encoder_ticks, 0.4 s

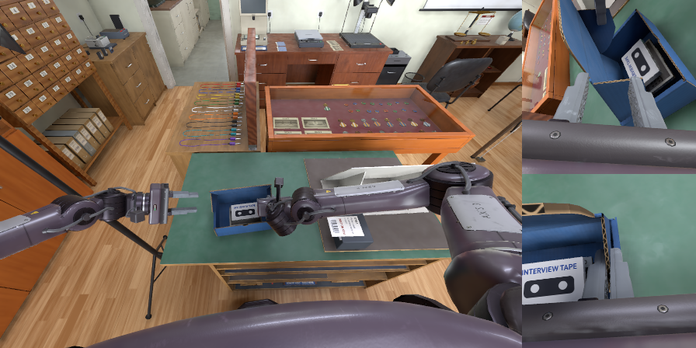R joints 67 41 -106 114 -25 -69 128, 494 -90 142, 73 0 -68, -2 -100 -2, 2. L joints 74 73 -108 103 -12 39 -9, 464 165 216, 17 -90 -40, -56 25 -79, 40. Torso joints 835. Base. Camera 130 -8 741, 63 -8 -78, -12 -99 0
2812,2512,843,3348,1760,1267,3502,2,2892,2879,824,3218,1909,2490,1947,40,835,0,0,2048

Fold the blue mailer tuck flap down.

2807,2511,848,3342,1754,1272,3502,3,2703,2767,952,3032,2093,2758,2247,40,835,0,0,2048
